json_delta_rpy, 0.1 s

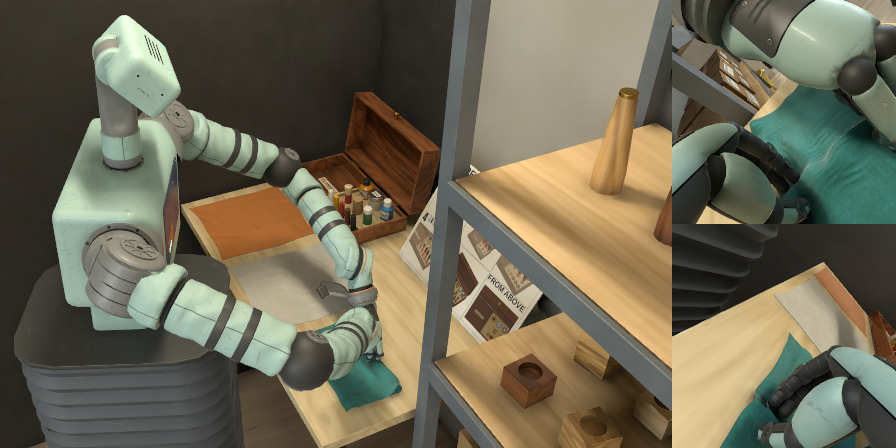R 376 -5 14, 0 0 -100, -39 92 0, 15, tips 13 24 105, 17 53 105, 4 51 105. L 460 25 14, 0 0 -100, -39 92 0, 14, tips 12 -25 105, 18 -51 106, 4 -52 105. Base. Camera 313 -1149 1218, 5 81 -59, 100 -6 0

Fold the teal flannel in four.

{"right": {"grip": 0.09, "thumb": {"thumb_x": -0.1, "thumb_y": 1.9, "thumb_z": 0.1}, "index": {"index_x": -0.4, "index_y": -1.3, "index_z": 0.0}, "middle": {"middle_x": 0.0, "middle_y": -1.4, "middle_z": 0.0}}, "left": {"grip": 0.04, "thumb": {"thumb_x": -0.1, "thumb_y": -1.2, "thumb_z": 0.1}, "index": {"index_x": 0.0, "index_y": 2.5, "index_z": -0.2}, "middle": {"middle_x": 0.0, "middle_y": 1.5, "middle_z": 0.1}}}
